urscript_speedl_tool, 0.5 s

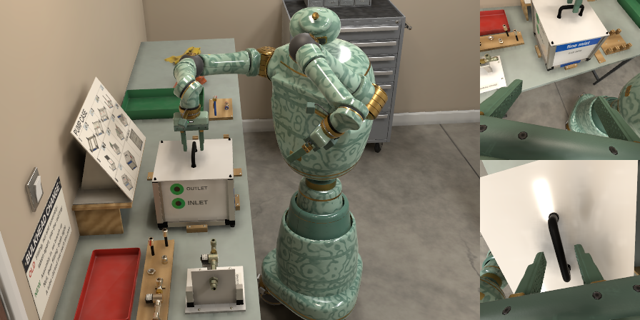R -181 941 1628, 1 100 0, -100 1 -3, 44. L 155 846 1439, -61 71 35, 48 -1 87, 110. Base. Camera 1187, -1 52 85, 100 3 0

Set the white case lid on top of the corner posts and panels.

speedl(in_tool([-0.033, -0.039, -0.125, 0.00, 0.00, 0.00]), a=5) # right
rq_move(153) # right
speedl(in_tool([0.000, 0.000, 0.000, 0.00, 0.00, 0.00]), a=5) # left
rq_move(0) # left
set_base([0.000, 0.000, 0.000])
